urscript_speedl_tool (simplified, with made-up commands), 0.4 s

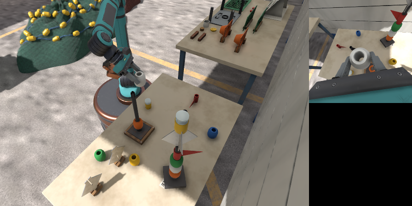R -94 559 654, 68 72 -16, -23 0 -97, 56. Camera 981, -3 75 66, 100 4 0

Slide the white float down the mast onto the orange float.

speedl(in_tool([-0.043, 0.063, 0.000, -0.11, -0.01, 0.12]), a=5)
rq_move(135)
